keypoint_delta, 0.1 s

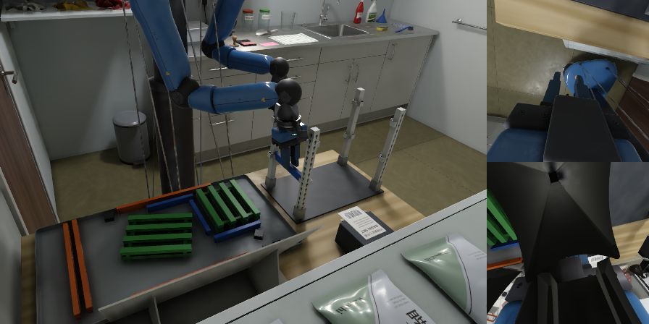R 173 567 848, 15 99 -6, 88 -11 47, 21. L 188 615 1185, 16 97 -20, -86 4 -50, 29. Base. Camera 730, 3 56 83, 100 -5 0

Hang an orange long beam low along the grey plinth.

R492467497497500501498501499 L500500500 B500500500
